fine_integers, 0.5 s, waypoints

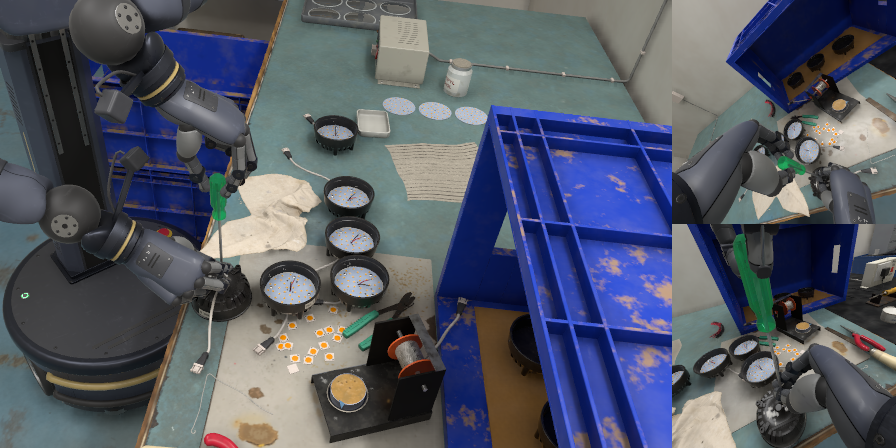R 605 -38 84, -8 70 -71, 99 11 0, 0, tips 16 40 124, 24 50 126, 6 52 125, -10 43 56, -22 42 51. L 614 -43 253, -4 2 -100, -59 -81 1, 11, tips 15 -34 124, 24 -59 125, 6 -61 125, -10 -43 56, -22 -42 50. Camera 1139 -360 743, -52 53 -67, 65 75 9
60476,-3816,8369,-16493,-18379,-6869,0,1589,3974,12446,2357,5031,12562,578,5152,12473,-996,4266,5606,-2183,4176,5083,61356,-4280,25301,-29818,9740,749,1103,1472,-3386,12381,2417,-5861,12493,637,-6117,12462,-1044,-4304,5564,-2232,-4206,5039

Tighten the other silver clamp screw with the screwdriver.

60547,-3557,8274,-16486,-18375,-6872,0,1730,5191,12036,2192,4298,12261,624,4863,12298,-1047,4218,5661,-2145,4178,5071,61414,-4090,25078,-29774,9866,757,13,1970,-5988,11280,2117,-4461,11993,537,-4818,11863,-1017,-4238,5594,-2198,-4205,5024
